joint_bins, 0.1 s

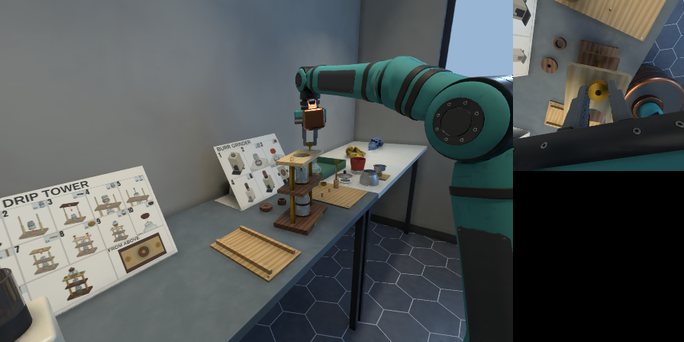R joints 40 10 74 0 97 -155, 586 -444 280, 0 0 -100, -90 -43 0, 26. Camera 263 397 443, 54 -79 -29, -83 -55 -6

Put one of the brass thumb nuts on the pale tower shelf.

128 128 129 128 127 128 37
